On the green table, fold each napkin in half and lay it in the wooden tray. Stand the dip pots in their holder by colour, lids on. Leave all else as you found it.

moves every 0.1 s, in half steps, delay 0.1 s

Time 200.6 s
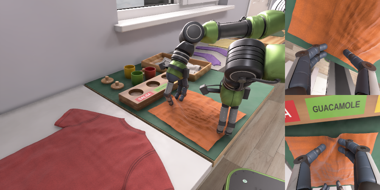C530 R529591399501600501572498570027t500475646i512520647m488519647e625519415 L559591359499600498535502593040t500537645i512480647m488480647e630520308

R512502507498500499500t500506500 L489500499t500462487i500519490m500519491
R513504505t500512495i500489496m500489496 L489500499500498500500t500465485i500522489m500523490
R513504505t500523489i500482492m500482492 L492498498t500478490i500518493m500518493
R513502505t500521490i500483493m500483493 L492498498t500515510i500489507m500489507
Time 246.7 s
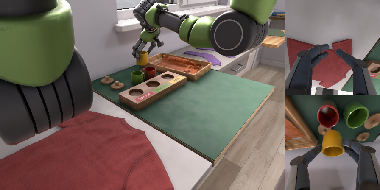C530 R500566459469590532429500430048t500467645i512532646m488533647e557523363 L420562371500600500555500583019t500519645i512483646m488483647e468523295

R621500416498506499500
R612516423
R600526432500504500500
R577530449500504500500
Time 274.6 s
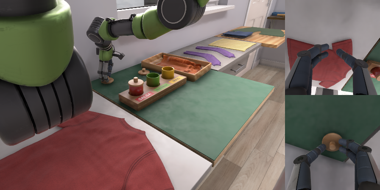C530 R455588449488599503478500403032t500475645i512524646m488524647e526510381 L419563371500600500555500583019t500519645i512483646m488483647e468523295

hold
hold
Rt500505500i500496500m500494500
hold
Rt500499500
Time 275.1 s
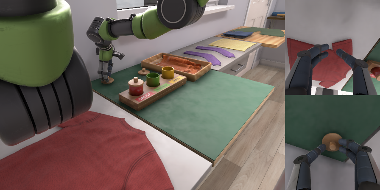C530 R455588449488599502478500403031t500475645i512524646m488523647e525510382 L420563371500600500555500583019t500519645i512483646m488483647e468523295

Ri500496500m500494499
Ri500496501m500494500
hold
Ri500496500m500495500
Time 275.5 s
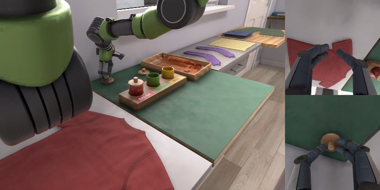C530 R455588449488599502478500403026t500475645i512520646m488516647e525510382 L419563371500600500555500583019t500519645i512483646m488483647e468523295

Ri500495500m500495500
Ri500495500
Ri500495500
Ri500495500
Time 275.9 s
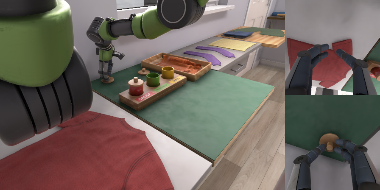C530 R455588449488599502478500403022t500474645i512516646m488511647e525510382 L419563371500600500555500583019t500519645i512483646m488483647e468523295

Ri500498500
Rt500505499i500499500m500496499
Rt500509497i500497498m500494497
Rt500512497i500494498m500491497
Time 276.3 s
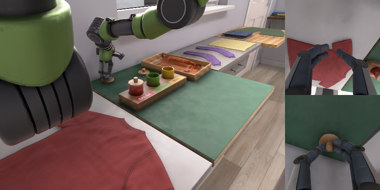C530 R455588449488599503478500403018t500475645i512511646m488509647e525510382 L419562371500600500555500583019t500519645i512483646m488483647e468523295

Ri500495498
R504494497t500505499
R507486495500502500500t500503499i500499500
R522472489m500494498
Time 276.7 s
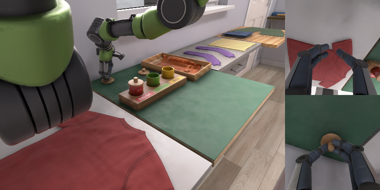C530 R455588449489599503478500403008t500482644i512508644m488506646e525510381 L419563372500600500555500583019t500519645i512483646m488483647e468523295

R544454479500504500500
R569442468500504500500t500504499
R591438457500506500500
R605438452t500505499i500498500
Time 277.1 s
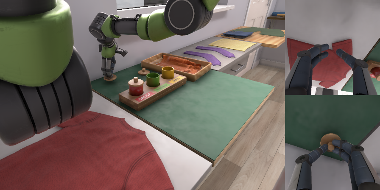C530 R460582447489599503476500403008t500481644i512508645m488505646e532514377 L419563372500600500555500583019t500519645i512483646m488483647e468523295

R612442448499506497500t500506498i500497499m500493497
R615446447t500507498i500496499m500492497
R616450446499506497500
R618454445t500508498m500491496
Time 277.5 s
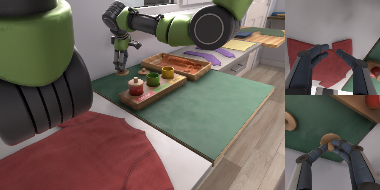C530 R477573439489599503473500404008t500481644i512507645m488505646e546521367 L420562371500600500555500583019t500519645i512483646m488483647e468523295

R619460443500506500500
R617468444i500496499
R610478447500506500500m500490496
R594488456
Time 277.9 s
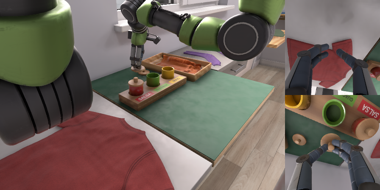C530 R495567431489599504471500404007t500482644i512507645m488505646e561524356 L420563371500600500555500583019t500519645i512483646m488483647e468523295

R569494468
R541498480
R522500489
hold
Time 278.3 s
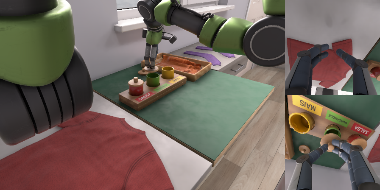C530 R507565425489599504469500405007t500481645i512507646m488505646e570524348 L420562371500600500555500583019t500519645i512483646m488483647e468523295

hold
hold
R500506496
R500514496
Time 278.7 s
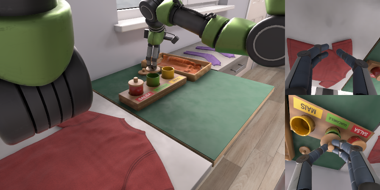C530 R508565425489599504469500405007t500481645i512507646m488505646e571524347 L420562372500600500555500583019t500519645i512483646m488483647e468523295

R498526495
R500530496
R500528496
R501522498
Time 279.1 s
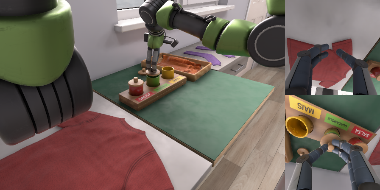C530 R508569424490599504469500405007t500481645i512507646m488505646e571524347 L420562372500600500555500583019t500519645i512483646m488483647e468523295

R501512498
hold
hold
hold
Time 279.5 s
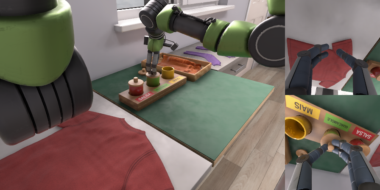C530 R508571424490599504469500405007t500481645i512506645m488504646e572524347 L420562371500600500555500583019t500519645i512483646m488483647e468523295

R501500498500504500500t500505499i500498500m500495498
R501500498500506500500t500501500i500500501m500500501
Rt500499500i500502500m500502500
Rt500497500i500503500m500503500
Rt500496500i500505500m500504500
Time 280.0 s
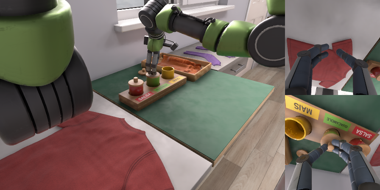C530 R508571424490599504467500406009t500480645i512507646m488506647e571524347 L420562371500600500555500583019t500519645i512483646m488483647e468522295

Rt500491500i500514501m500513500
Rt500489500i500519501m500518500
Rt500489500i500519501m500514500
R503492499t500494500i500516501
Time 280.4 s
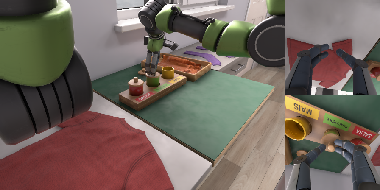C530 R508571424490599504466500406027t500472645i512516645m488516647e571524347 L420562372500600500555500583019t500519645i512483646m488483647e468523295

R501482503t500502500i500512501
R497468521499502497500t500506501i500505501
R492460546497504496500t500508501i500496501
R487470580497504494500t500505500i500493500
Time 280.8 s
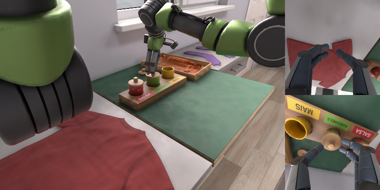C530 R508569425490599504466500406041t500470645i512532646m488524647e571524348 L420562371500600500555500583019t500519645i512483646m488483647e468523295

R480488608498504492500i500493500
R477508627498504492500
R474524637498504492500
R474538637498506492500
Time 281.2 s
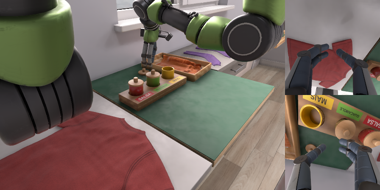C530 R505567439494600502464500407033t500475645i512525647m488524647e560524358 L420562371500600500555500583019t500519645i512483646m488483647e468523295

R476546631498504492500
R479552619498504495500
R481554602498504495500
R486546575
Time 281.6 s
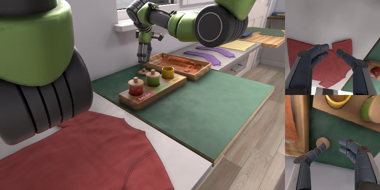C530 R501573460498600500462499408032t500475645i512524647m488524647e548520375 L420563372500600500555500583019t500519645i512483646m488483647e468523295

R491532548
R495518525
hold
hold
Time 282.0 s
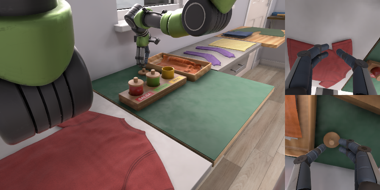C530 R499580470500600499460499408032t500475645i512524647m488524647e543516384 L420563372500600500555500583019t500519645i512483646m488483647e468523295

hold
hold
R502508497
R500518496
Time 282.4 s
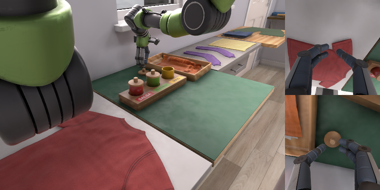C530 R499580471500600500460500408032t500475645i512524647m488524647e543515385 L420562372500600500555500583019t500519645i512483646m488483647e468523295

R500530496503500499500
R499536497
R499536497
R501530498
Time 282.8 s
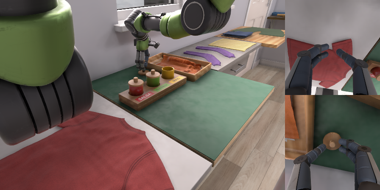C530 R499585471500600500460501408032t500475645i512524647m488524647e542515385 L420562372500600500555500583019t500519645i512483646m488483647e468523295

R501520498
hold
R501502498
hold
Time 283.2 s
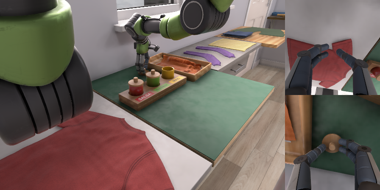C530 R499588471500600501460501408032t500475645i512524647m488524647e542515385 L420562371500600500555500583019t500519645i512483646m488483647e468523295

hold
Rt500504500i500496500m500496500
Rt500505500i500495500m500495500
hold
Rt500505500i500495500m500495500
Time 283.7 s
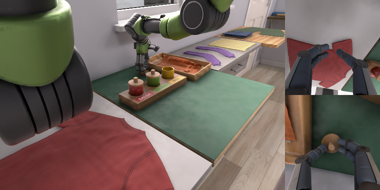C530 R499588471500600501460501408025t500478645i512521646m488521646e542515385 L420563371500600500555500583019t500519645i512483646m488483647e468523295

Rt500505500i500495500m500495500
Rt500505500
Rt500505500i500495500m500495500
Rt500499500i500495500m500495500
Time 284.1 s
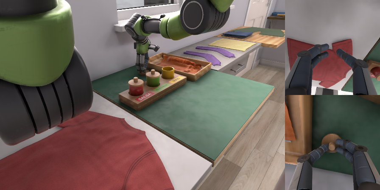C530 R499588471500600501460501408016t500483646i512516646m488516646e542515385 L420562372500600500555500583019t500519645i512483646m488483647e468523295

Ri500495500m500495500
Rt500501500i500500499m500500499
Rt500506498i500498499m500498499
Rt500511497i500496498m500496498
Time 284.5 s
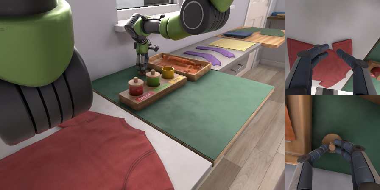C530 R499588471500600501460501408012t500483645i512512646m488512646e542515385 L420562371500600500555500583019t500519645i512483646m488483647e468523295

Rt500511496i500494498m500494498
Ri500493498m500494498
R502498497m500493497
R506488494
R510476490
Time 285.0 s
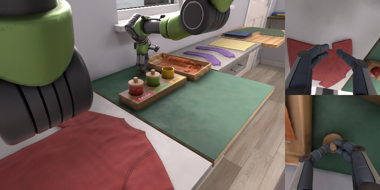C530 R499588470500600501460501408007t500487644i512511646m488511645e542515385 L420562372500600500555500583019t500519645i512483646m488483647e468523295

R523450476i500493497m500494498
R540428458
R558410438
R573406424497498501500
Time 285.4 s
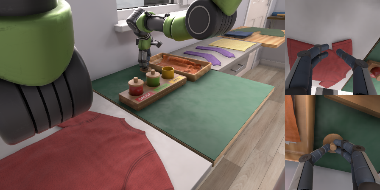C530 R502582468500600501460501408007t500487644i512511646m488511645e545517381 L420563372500600500555500583019t500519645i512483646m488483647e468523295

R584412412
R591422407
R590446406498500499500
R584468412
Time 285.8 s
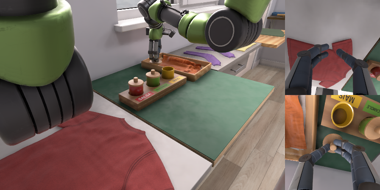C530 R515567454500600500461500408007t500487644i512511646m488511645e555523368 L420562371500600500555500583019t500519645i512483646m488483647e468523295

R567488430
R546502450
R527504472
R512504486
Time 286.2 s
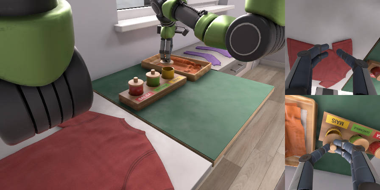C530 R525565444500600500461500408007t500487644i512511646m488511645e564524356 L420562371500600500555500583019t500519645i512483646m488483647e468523295

hold
hold
hold
R501506498
R501516498
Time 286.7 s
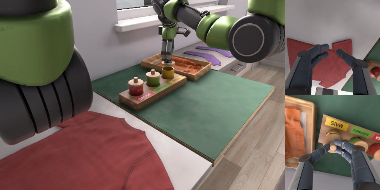C530 R526566442500600500461500408007t500487644i512511646m488511645e565524354 L420563372500600500555500583019t500519645i512483646m488483647e468523295

R501526498
R501532498
R500528500
R501522498
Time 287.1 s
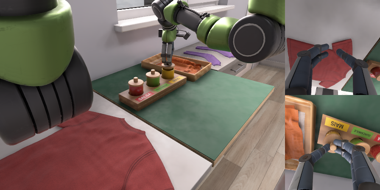C530 R526569442500600500461500408007t500487644i512511646m488511645e565525353 L420562372500600500555500583019t500519645i512483646m488483647e468523295

hold
hold
hold
hold
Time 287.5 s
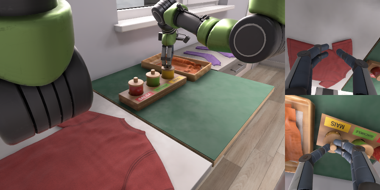C530 R526572442500600500461500408007t500487644i512511646m488511646e565525353 L420562372500600500555500583019t500519645i512483646m488483647e468523295

R501500498500502500500t500505498i500494498m500495498
R501500498500506500500t500502499i500498499m500498499
Rt500499500i500501500m500501500
Rt500498500i500502500m500502500
Rt500497500i500503500m500504500
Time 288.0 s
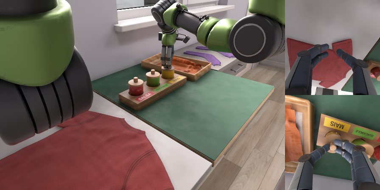C530 R526572442500600500459500409008t500486644i512512646m488511646e565525353 L420562371500600500555500583019t500519645i512483646m488483647e468523295

Rt500496500i500505500m500505500
Rt500486501i500515501m500515501
Rt500484501i500517501m500517501
R501492498t500484501i500516501m500516501
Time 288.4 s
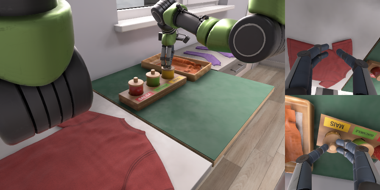C530 R526572442500600500459500409025t500478645i512520646m488520646e565525353 L420562372500600500555500583019t500519645i512483646m488483647e468523295

R502480497i500512500m500512500
R512458486t500500501i500505500m500505500
R527436472500498500500t500504500i500497500m500497500
R550424448t500505500i500494500m500494500
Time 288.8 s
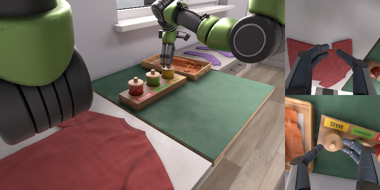C530 R527568441500600500459500409048t500468646i512533646m488533646e565525353 L420563372500600500555500583019t500519645i512483646m488483647e468523295

R571422427500496500500
R583432414
R586446413
R571464427500498500500
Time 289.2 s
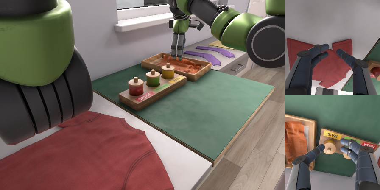C530 R537557431500600500460500408039t500472645i512528646m488528646e571524344 L420562371500600500555500583019t500519645i512483646m488483647e468523295

R550478448
R528488470
hold
hold
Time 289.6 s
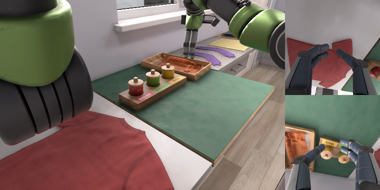C530 R545553423500600500461500408039t500472645i512528646m488527646e576522333 L420562371500600500555500583019t500519645i512483646m488483647e468522295

hold
R501500498
hold
hold
